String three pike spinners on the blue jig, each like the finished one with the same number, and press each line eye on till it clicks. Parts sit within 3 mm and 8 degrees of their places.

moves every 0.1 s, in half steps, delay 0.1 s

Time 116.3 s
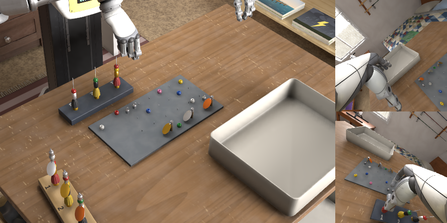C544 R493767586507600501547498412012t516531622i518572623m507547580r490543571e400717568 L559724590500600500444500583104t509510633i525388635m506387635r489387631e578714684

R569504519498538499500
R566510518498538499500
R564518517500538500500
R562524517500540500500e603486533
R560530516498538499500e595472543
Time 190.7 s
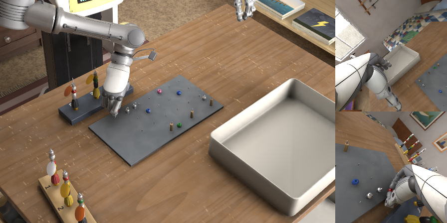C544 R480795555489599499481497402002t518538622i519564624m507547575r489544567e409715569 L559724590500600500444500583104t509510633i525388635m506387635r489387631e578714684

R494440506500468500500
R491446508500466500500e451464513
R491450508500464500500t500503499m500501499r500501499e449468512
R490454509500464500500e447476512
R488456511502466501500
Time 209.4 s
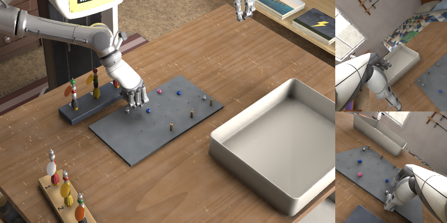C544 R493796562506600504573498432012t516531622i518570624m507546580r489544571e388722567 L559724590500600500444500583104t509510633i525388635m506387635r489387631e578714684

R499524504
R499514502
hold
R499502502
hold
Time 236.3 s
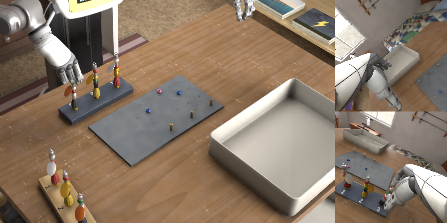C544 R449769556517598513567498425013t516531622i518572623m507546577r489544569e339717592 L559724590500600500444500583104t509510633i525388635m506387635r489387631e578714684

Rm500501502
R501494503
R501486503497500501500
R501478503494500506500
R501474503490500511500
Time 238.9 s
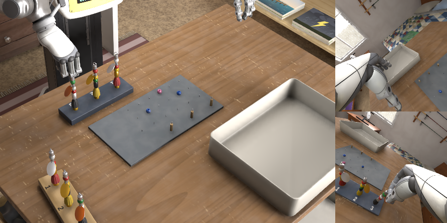C544 R448764555507600503567498426000t519546621i520557623m507547577r489544568e342715590 L559724590500600500444500583104t509510633i525388635m506387635r489387631e578714684

R499512502i500498499m500500497r500500497
R499516502t500501500m500500497r500500497
R501520503t502508497i502491494r500501498
R501524503t503514494i504484490m500500498r500501498
R501526503t503515494i504483489m500500497r500501498
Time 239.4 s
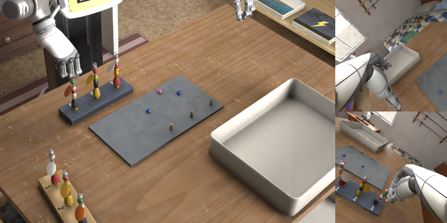C544 R448765555507600502567497426000t519547620i520558623m507547573r489544565e342715590 L559724590500600500444500583104t509510633i525388635m506387635r489387631e578715684

R499530502i503484491r500501498
R499534502t502514496i503485492m500501498r500501498
R502502501500500500500t503515496i503484492
R502502501501500503500t503514497i503485493
Rt501512496i502487493
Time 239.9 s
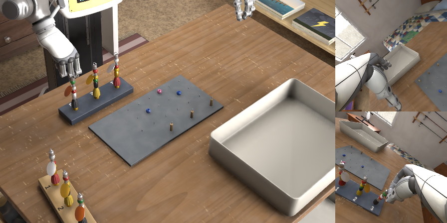C544 R448764555507600502567497426000t519547621i520557623m507548570r489546562e342715590 L559724590500600500444500583104t509510633i525388635m506387635r489387631e578715684

R499506504500500500500t501513495i502486492
Rt501513495i502486492
Rt501514494i499485491
R501502504t501515494i500484490
R501488504t502515493i502483490
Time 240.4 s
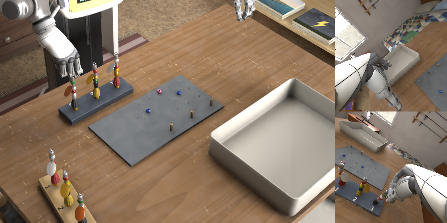C544 R448764555508600503567497426000t519547621i521557624m507548570r489546562e342715590 L559724590500600500444500583104t509510633i525388635m506387635r489387631e578715684

R504476508t502516493i502483489
R517474518t502517492i503482489m500500499
R535480535t502518491i504482488r500500499
R553492550t502518491i504481488
R561504557m500500499r500501499
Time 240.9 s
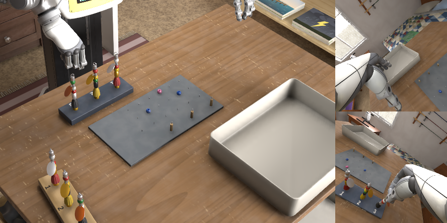C544 R453759560508600503567497426000t519547621i519557624m507548569r489546562e344714589 L559723590500600500444500583104t509510633i525388635m506387635r489387631e578714684

R551512549t502512494i503487492m500501497r500501497e553482474
R535514535t501505497i501493495
R516510520t500499500i501500499m500501497r500501498
R504504508t500499500m500500501r500500501
Rt500499500i501500499m500499504r500499504
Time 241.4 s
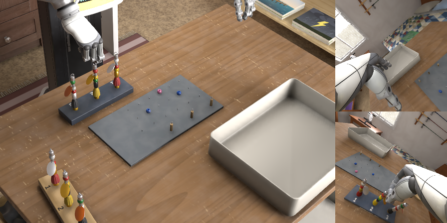C544 R463761569507600502567497426000t519545621i520559624m507549566r489547559e355711583 L559724590500600500444500583104t509510633i525388635m506387635r489387631e578714684

Rm499498506r500498505
hold
Rt501505498i501494497m500499504r500499503
R501504503t503513494i502486492m500500501
R501510503499498502500t503517492i503482489m500501499r500500499
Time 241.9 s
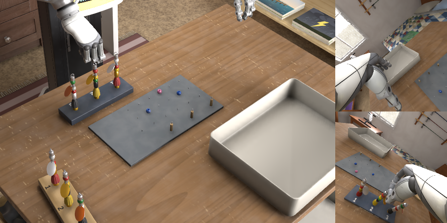C544 R463762568507600503567497426000t519546620i520557623m507547573r489545565e355711583 L559724590500600500444500583104t509510633i525388635m506387635r489387631e578714684

R501514504t502511495i502489493m500500497r500501497
R501512503t501504498i502495497m500500497
R499512502t499498501i499501501m500500497r500501497
R499512504i497502501m500501498
R499514504t499498501i498502501m500500501r500500501
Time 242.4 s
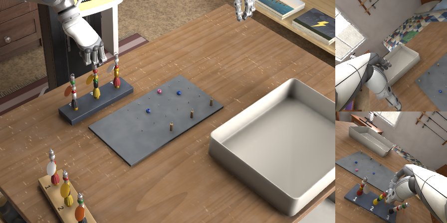C544 R463764568507600502567497426000t519545621i521557622m507548569r489546561e355711582 L559724590500600500444500583104t509510633i525388635m506387635r489387631e578714684

R499518502502500501500t501502499i500498499m500500503r500499503
R497522501t502511496i501490496m500499504
R497526501t504518492i503483491m500500501
R497530501t504519493m500500498r500500499
R498532499i503484492r500501498
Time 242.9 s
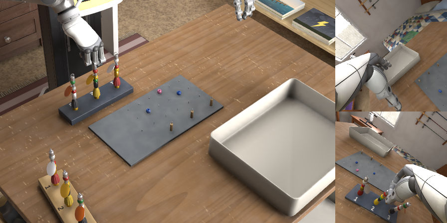C544 R463765569508600503568497426000t519545619i520555620m507548571r489545563e355712582 L559723590500600500444500583104t509510633i525388635m506387635r489387631e578715684

R498536499m500501498
R498504499500500500500t499495503i499504504m500499511r500498509
R498502499501500503500t499496504i499502504
Rt500499503i500500503
Rt500500502
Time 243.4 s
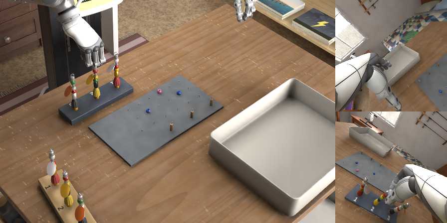C544 R463764568507600503568498426000t519543621i520555621m507546579r489544570e355712582 L559724590500600500444500583104t509510633i525388635m506387635r489387631e578715684

Rt500502501
Ri499501501
R497506501t501508497i501493497m500500498r500500498
R497492501t502515493i503486492m500500496r500500497
R501478504t502520490i504482488r500500497
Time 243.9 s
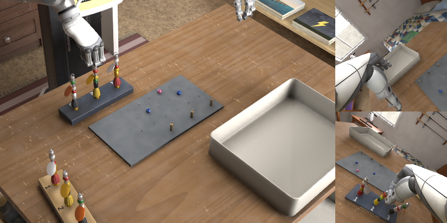C544 R463763568507600503568498426000t519544621i520555623m507547579r489544570e355712582 L559724590500600500444500583104t509510633i525388635m506387635r489387631e578715684

R515474518t502520491i504482488m500500496r500500497
R533482534t502519491m500500497r500500497
R552494552t502519491m500500497r500500497
R561504557t502519491m500500497r500501497e575474477
R553512548t502519491m500500497r500501497
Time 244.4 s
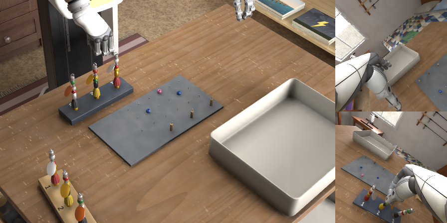C544 R471759576507600503568498426000t519545621i520555623m507547574r489544565e362709580 L559724590500600500444500583104t509510633i525388635m506387635r489387631e578714684

R535516535t504517492i504483489m500500497r500501497
R514512520t502511495i502489493m500500497r500501497
R502504507t501505498i502495497m500500497r500501497
Rt500498500i500501500m500500497r500501497
Ri499502500m500501498r500501499
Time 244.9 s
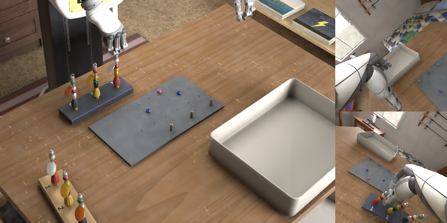C544 R478762582507600503568498426000t519544621i522555623m507547569r489546561e373706577 L559724590500600500444500583104t509510633i525388635m506387635r489387631e578714684

Rt500498500m500501501r500500502
Rt500501499i500499498m500500504r500499504
R499504502500502500500t502509496i502490494r500499504
R499510502t503517492i503484489m500500502r500500501
R499512502t499494501i498506502m500500502r500500501
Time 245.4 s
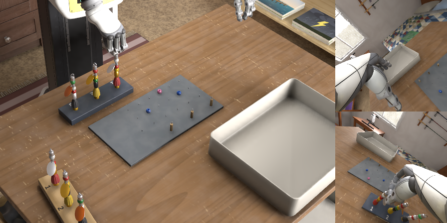C544 R478762582507600503567498426000t519544620i522555621m507547572r489545564e373706577 L559724590500600500444500583104t509510633i525388635m506387635r489387631e578714684

R499512502t499496502i498504503m499500509r500498508
R499512504
R499514504
R499516504t500500501
R501518503i499502500
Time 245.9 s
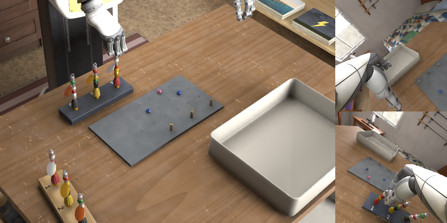C544 R478764582507600503567498426000t518542620i520559624m506547580r489543571e373707576 L559723590500600500444500583104t509510633i525388635m506387635r489387631e578714684

R502522501
R500526500
R500528500
R500530500t499493504
R501532503499500502500t499496504i501494497m500500499r500500499
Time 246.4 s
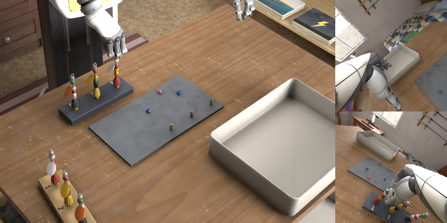C544 R478766582508600503567497426000t519546617i519562625m506547581r489543572e373708576 L559724590500600500444500583104t509510633i525388635m506387635r489387631e578715684

R499532504t500501503i503485492m500500496r500500497
R500502500500500500500t501508501i504478487
R500500500501500503500t499508501i503477486m500500497r500500497
Rt499508500i502481488m500500497r500500497
Rt500509498i502487493m500500497r500500497 L499500504
